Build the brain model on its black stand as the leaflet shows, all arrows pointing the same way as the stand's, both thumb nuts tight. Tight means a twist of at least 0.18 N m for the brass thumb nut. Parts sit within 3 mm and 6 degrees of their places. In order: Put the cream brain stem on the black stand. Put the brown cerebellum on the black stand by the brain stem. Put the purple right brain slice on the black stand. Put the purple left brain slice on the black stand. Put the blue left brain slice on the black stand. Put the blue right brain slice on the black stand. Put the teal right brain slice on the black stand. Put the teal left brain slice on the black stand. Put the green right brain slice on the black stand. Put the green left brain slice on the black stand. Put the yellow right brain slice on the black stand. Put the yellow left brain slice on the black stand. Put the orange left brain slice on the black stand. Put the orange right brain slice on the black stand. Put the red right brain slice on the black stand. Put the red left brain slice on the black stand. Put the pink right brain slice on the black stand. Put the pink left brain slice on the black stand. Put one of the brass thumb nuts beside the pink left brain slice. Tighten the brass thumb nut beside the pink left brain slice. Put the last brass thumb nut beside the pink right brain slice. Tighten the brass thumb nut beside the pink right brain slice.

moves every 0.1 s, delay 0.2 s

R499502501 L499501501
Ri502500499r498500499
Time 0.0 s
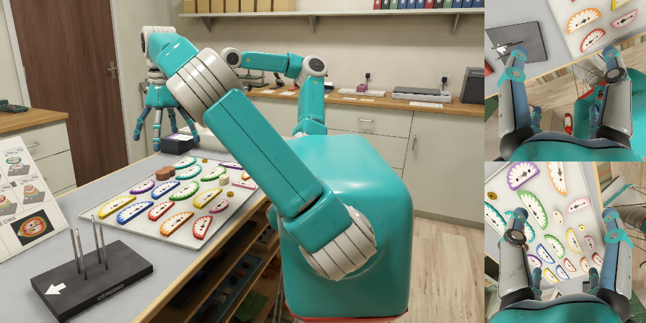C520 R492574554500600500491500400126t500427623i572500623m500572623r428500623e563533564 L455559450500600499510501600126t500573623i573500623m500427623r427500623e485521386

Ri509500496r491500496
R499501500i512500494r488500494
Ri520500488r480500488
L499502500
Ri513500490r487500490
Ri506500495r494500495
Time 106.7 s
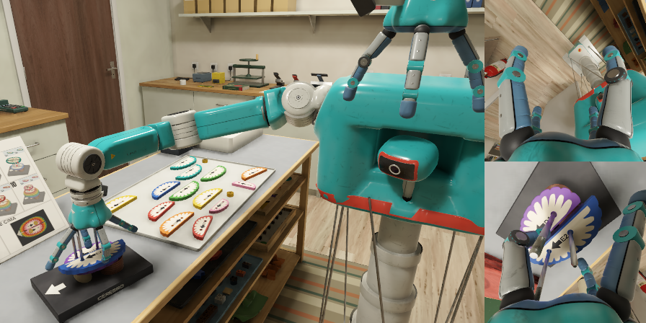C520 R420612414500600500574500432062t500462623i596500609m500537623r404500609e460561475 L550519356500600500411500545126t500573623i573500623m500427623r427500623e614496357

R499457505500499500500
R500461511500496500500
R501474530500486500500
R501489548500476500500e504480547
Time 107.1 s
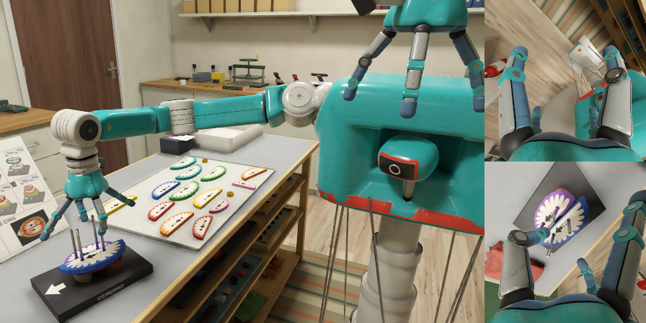C520 R420595415500600500574500433063t500462623i596500609m500538623r404500609e458553476 L551519356500600500411500545126t500573623i573500623m500427623r427500623e614496357

R501497550500472500500e507476548
R501501543500473499500e509469539
R501502537500474499500e511466533
R501503533500475500500e512467527
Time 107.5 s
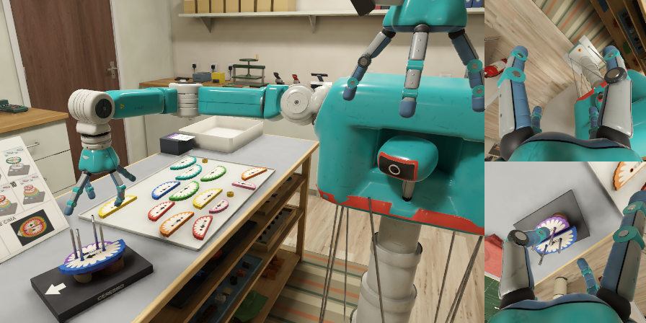C520 R422590433499600500592501462063t500462623i596500609m500538623r404500609e460544493 L551519357500600500411500545126t500573623i573500623m500427623r427500623e614496357

R501504529500476500500e511480523
R501505526500477499500e508499520
R500505527501477499500e508512522
R500507534501471500500
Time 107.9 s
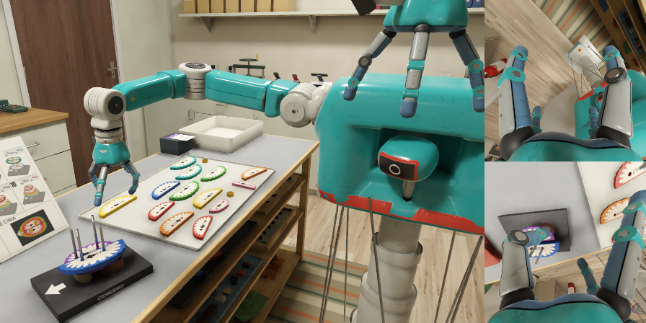C520 R424592447500600500600500498063t500462623i596500609m500538623r404500609e465534505 L551519357500600500411500545126t500573623i573500623m500427623r427500623e614496357

R501509543500463500500
R501511548500458499500
R501512548501456499500
R501513546501455500500
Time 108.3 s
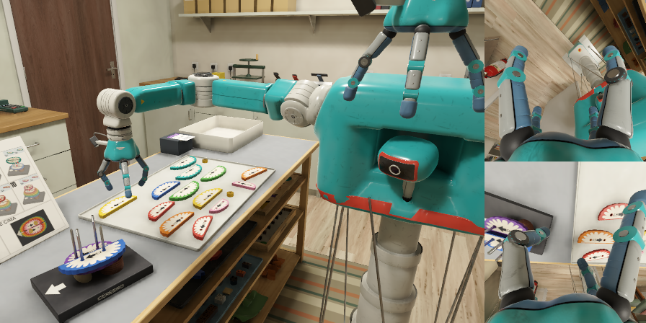C520 R425595463500600499590501544063t500462623i596500609m500538623r404500609e471542516 L551519356500600500411500545126t500573623i573500623m500427623r427500623e614496357

R501513545500455500500
R501514545500455499500
R500516546501455499500
R500517546501455500500
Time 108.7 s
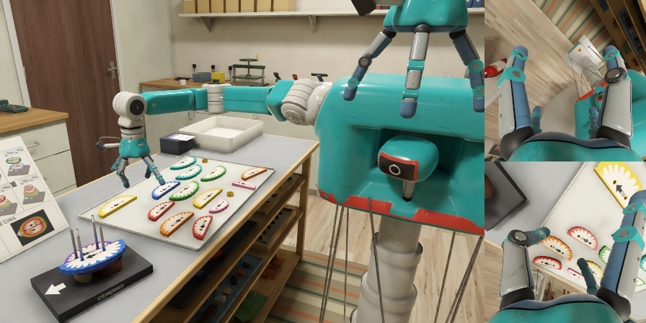C520 R427600483500600499544501590063t500462623i596500609m500538623r404500609e480550528 L551519356500600500411500545126t500573623i573500623m500427623r427500623e614496357

R501516546500455500500
R501516549500455499500e524511519
R501518551500455499500e523511517
R501519554500456500500e524512516
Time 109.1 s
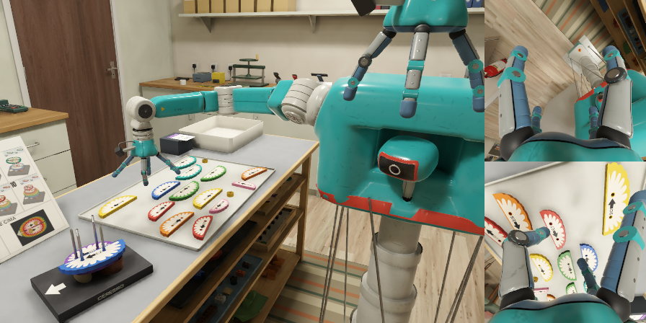C520 R428607503500600500478500598063t500462623i596500609m500538623r404500609e489552537 L551519357500600500411500545126t500573623i573500623m500427623r427500623e614496357

R501520557500456500500e524513514
R502519555500461500500e520508512
R502518552501467500500e517501511
R501514541501476500500
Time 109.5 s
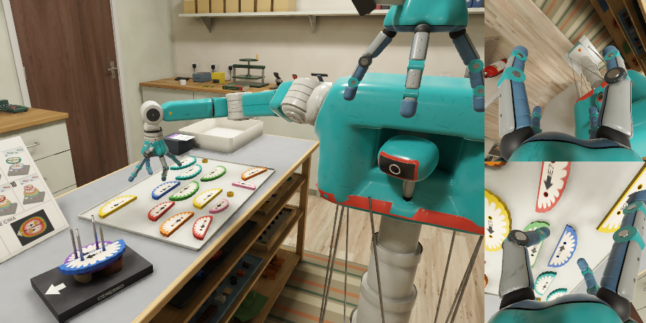C520 R430615526500600499424500565063t500462623i596500609m500538623r404500609e498559542 L551519357500600500411500545126t500573623i573500623m500427623r427500623e614496357

R500510528500485500500
R499506515500493500500
hold
hold
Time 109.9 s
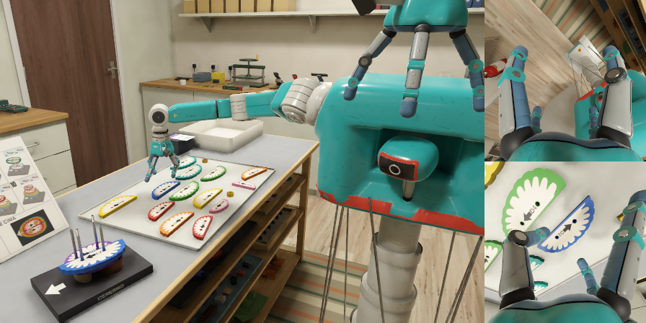C520 R432620541500600499408500539063t500462623i596500609m500538623r404500609e502560544 L551519357500600500411500545126t500573623i573500623m500427623r427500623e614496357

R498501501
hold
hold
hold
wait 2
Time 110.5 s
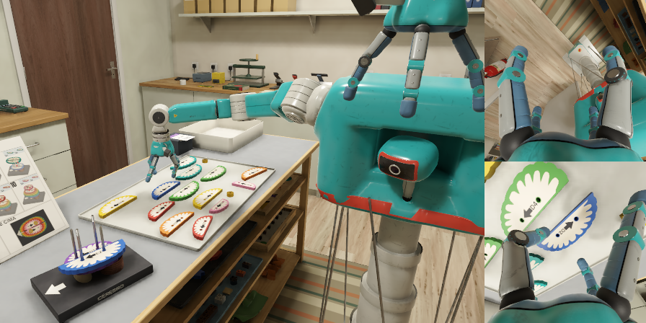C520 R432620542500600500408500538063t500462623i596500609m500538623r404500609e502560544 L551519357500600500411500545126t500573623i573500623m500427623r427500623e614496357

R498502500
hold
hold
R497511500500501499500
R495521498
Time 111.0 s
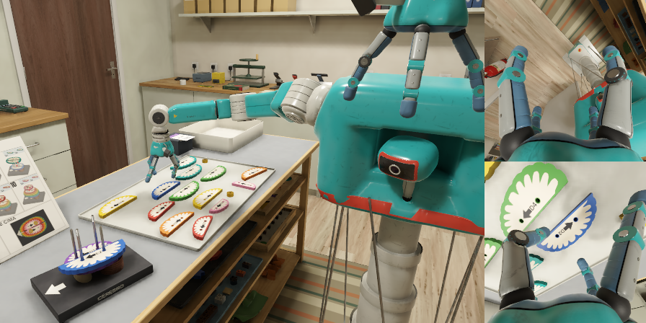C520 R432620541500600500408500538063t500462623i596500609m500538623r404500609e502560544 L551519357500600500411500545126t500573623i573500623m500427623r427500623e614496357

R494525498500502500500
R495525498
R498523500
R498518501
